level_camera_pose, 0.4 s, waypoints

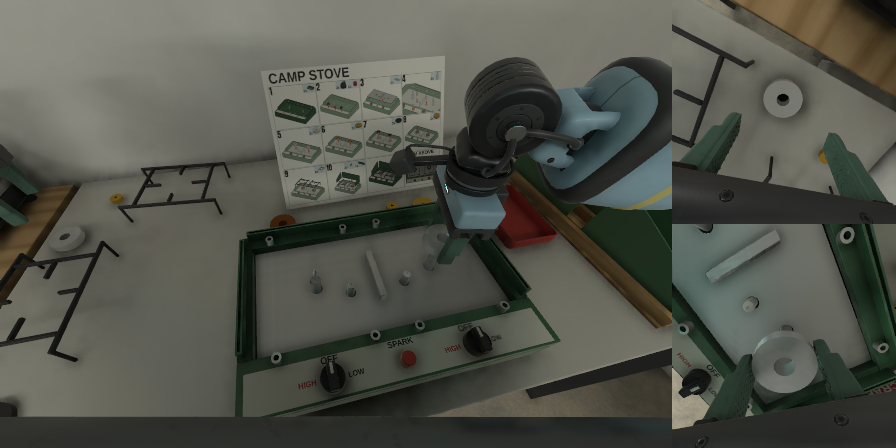R 165 321 247, 1 100 2, 4 -2 100, 57. L -588 338 347, 1 100 1, -45 -1 89, 82. Base. Head 0 49. Camera 1320, 0 76 65, 100 0 0
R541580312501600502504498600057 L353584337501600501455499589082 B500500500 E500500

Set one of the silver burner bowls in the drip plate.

R542587313501600502504498600047 L353601336501600501454499589082 E501500
